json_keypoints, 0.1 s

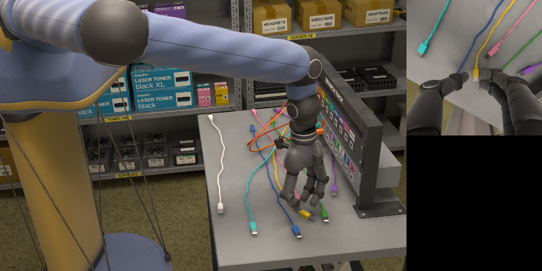R 828 -346 50, 3 -1 -100, 60 80 1, 22, tips 0 -23 177, 15 21 178, -15 22 178. Base. Camera 882 -1336 802, -25 83 -49, 96 25 -7
{"arm": {"points": [824.9, -344.6, 169.8, 815.7, -363.1, 49.7, 840.9, -329.1, 50.0], "thumb": [0.0, -23.1, 176.6], "index": [15.2, 21.4, 177.8], "middle": [-15.2, 22.1, 177.9]}, "base": [0.0, 0.0, 0.000]}

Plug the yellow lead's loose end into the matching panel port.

{"arm": {"points": [824.9, -343.9, 165.1, 815.8, -362.3, 45.1, 840.8, -328.6, 45.3], "thumb": [0.0, -23.3, 176.7], "index": [15.2, 21.7, 177.8], "middle": [-15.2, 21.8, 177.8]}, "base": [0.1, 0.1, 0.000]}
